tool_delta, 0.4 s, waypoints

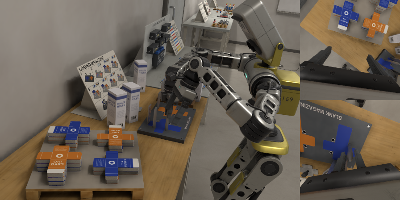R 147 661 1341, 0 100 0, 23 0 -97, 27. L 126 506 1035, -37 93 -6, -17 0 99, 110. Base. Camera 771, 4 40 91, 100 -9 0

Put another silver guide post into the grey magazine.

R509473435500500500509 L499500500500499500500 B500500500
